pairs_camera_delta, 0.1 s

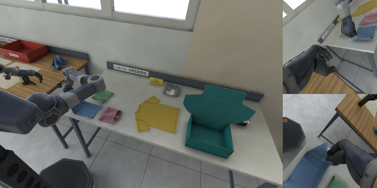R -555 24 1171, 30 78 55, -91 5 42, 0, tips 13 39 126, 23 51 126, 3 52 127, -13 47 122, -28 49 109. L -813 -90 1134, 17 65 74, -81 52 -27, 28, tips 15 -25 124, 21 -68 125, 4 -68 126, -12 -69 122, -28 -70 109. Base. Camera 923, 4 -75 -66

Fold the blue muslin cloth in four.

R: position x=+12 y=-1 z=-7 rotation rx=+1.6 ry=-3.3 rz=+3.8 thumb thumb_x=+3 thumb_y=+16 thumb_z=-5 index index_x=-2 index_y=-9 index_z=-3 middle middle_x=+1 middle_y=-6 middle_z=-3 ring ring_x=+0 ring_y=+0 ring_z=+0 little little_x=+0 little_y=+1 little_z=+0 | L: position x=+0 y=+0 z=+0 thumb thumb_x=+0 thumb_y=+1 thumb_z=+0 middle middle_x=+0 middle_y=+0 middle_z=+0 ring ring_x=+0 ring_y=+0 ring_z=+0 little little_x=+0 little_y=+0 little_z=+0 | base forward=+0 left=+0 turn_left=+0.0
